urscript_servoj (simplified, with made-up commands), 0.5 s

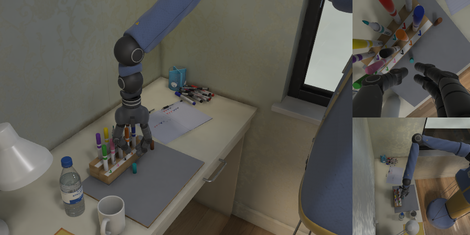R joints 94 27 -126 98 -55 -1 -57, 740 -137 126, 0 2 -100, -80 -60 -1, 13, tips 0 -19 176, 15 17 178, -15 17 178. Torso joints 863. Base. Camera 151 670 922, 39 -74 -56, -87 -48 3
servoj([1.6324, 0.4647, -2.1931, 1.7094, -0.9621, -0.0188, -0.9915])
rq_move(233)
set_thumb([0.000, -0.019, 0.176])
set_index([0.015, 0.017, 0.178])
set_middle([-0.015, 0.017, 0.178])
set_torso([0.863])
set_base([0.000, 0.000, 0.0000])

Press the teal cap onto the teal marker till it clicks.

servoj([1.5261, 0.4584, -2.1534, 1.6352, -0.9670, -0.0741, -1.0467])
rq_move(234)
set_thumb([0.000, -0.018, 0.177])
set_base([0.000, 0.000, 0.0003])
